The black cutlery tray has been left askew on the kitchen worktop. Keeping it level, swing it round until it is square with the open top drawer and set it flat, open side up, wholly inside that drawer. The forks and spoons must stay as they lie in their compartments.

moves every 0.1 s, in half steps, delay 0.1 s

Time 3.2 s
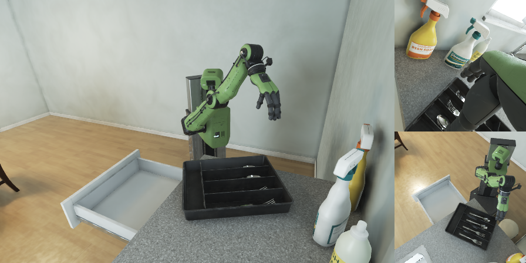C526 R561574436500600500531500405096t515488623i521606624m504606625r487607622e520579497

hold
R500498500
R500492500e500492500
R500482500e500482500
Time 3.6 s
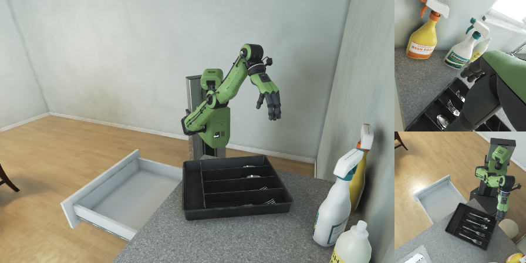C526 R561574436500600500531500405096t515488623i521606624m504606625r487607622e520579497

R500472500e500472498
R500464500e500464500
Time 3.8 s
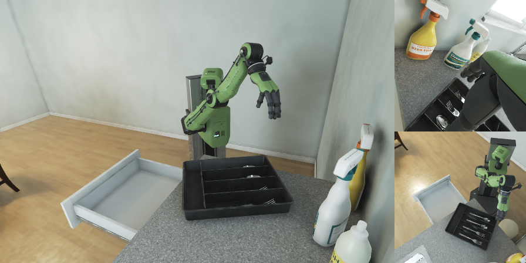C526 R561573436500600500531500405096t515488623i521606624m504606625r487607622e520577497

R500456500e498454504
R500448500e498446508
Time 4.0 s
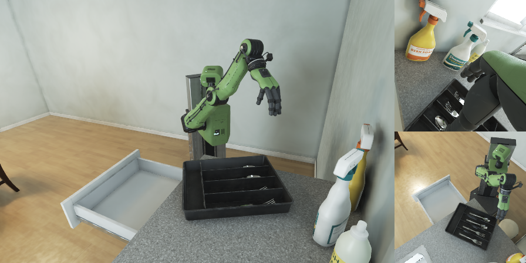C526 R561570436500600500531500405096t515488623i521606624m504606625r487607622e520574497

R502440500e496440512
R502444500e498444508
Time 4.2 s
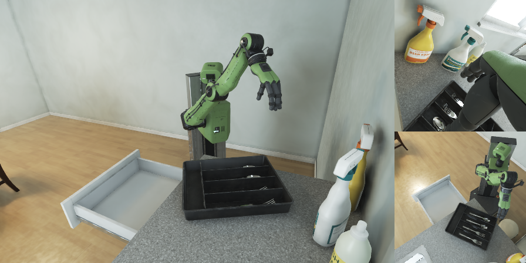C526 R561564436500600500531500405096t515488623i521606624m504606625r487607622e520568498

R502448498e498450504
R502452498e500454500
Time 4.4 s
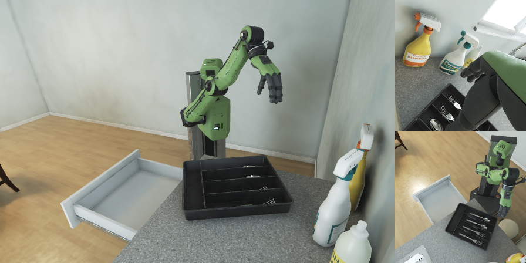C526 R561558436500600499531499405096t515488623i521606624m504606625r487607622e519562499

R500450498e500452502
R500450498e500452500
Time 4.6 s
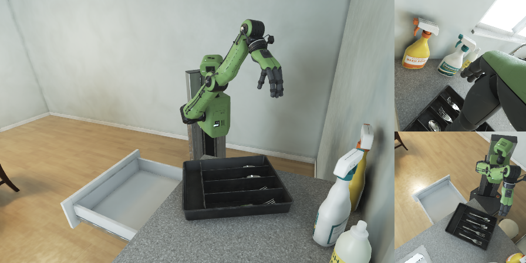C526 R561554436500600499531499405096t515488623i521606624m504606625r487607622e519557499

R502450498e500452500
R502450498e500454500
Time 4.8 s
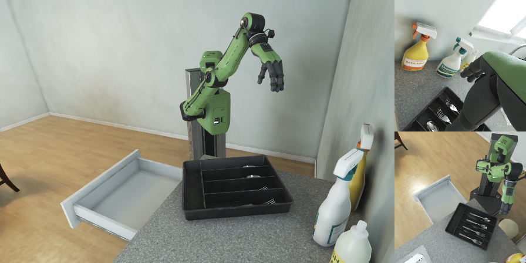C526 R561548436500600499531499405096t515488623i521606624m504606625r487607622e519552499

R502450498e500452502
R502450500e500452502
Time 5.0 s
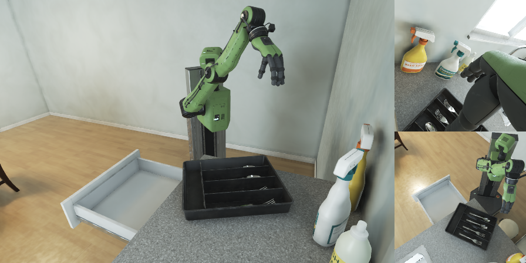C526 R561543436500600499531499405096t515488623i521606624m504606625r487607622e519547498

R500450500e500452500
R502450498e500454500
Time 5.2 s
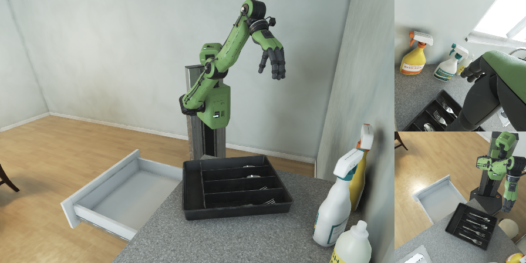C526 R561538436500600499531499405096t515488623i521606624m504606625r487607622e519542499

R502452498e500454500
R502452498e500454500
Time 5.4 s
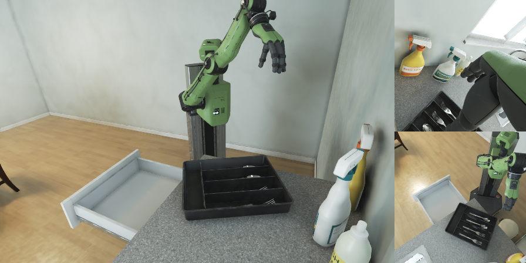C526 R561533436500600499531499405096t515488623i521606624m504606625r487607622e519537498

R500450500e500452502
R500448500e498450502
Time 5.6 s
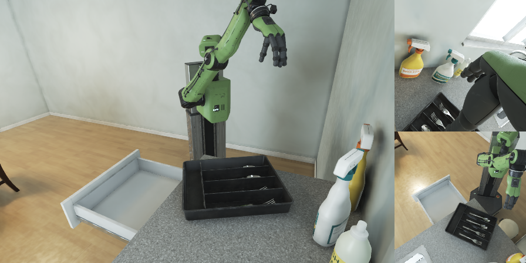C526 R561528436500600499531499405096t515488623i521606624m504606625r487607622e520532498

R500450498e500452500
R502450498e500452502
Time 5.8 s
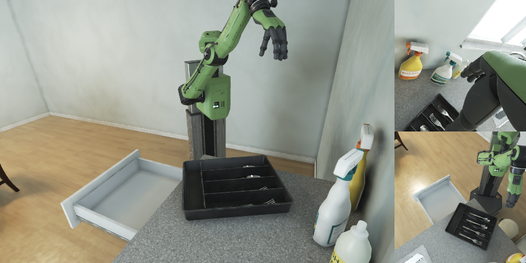C526 R561523436500600499531499405096t515488623i521606624m504606625r487607622e519527498

R502450498e500452502
R502450500e500454500
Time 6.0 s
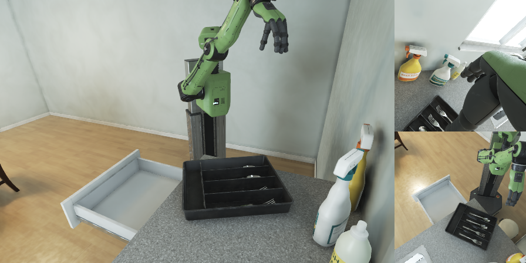C526 R561518436500600499531499405096t515488623i521606624m504606625r487607622e519522498

R502450500e500454500
R502454498e500456498
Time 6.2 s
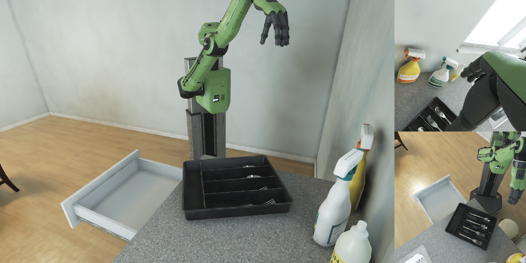C526 R561513436500600499531499405096t515488623i521606624m504606625r487607622e519517498

R500460498e502462494
R500468498e504472488
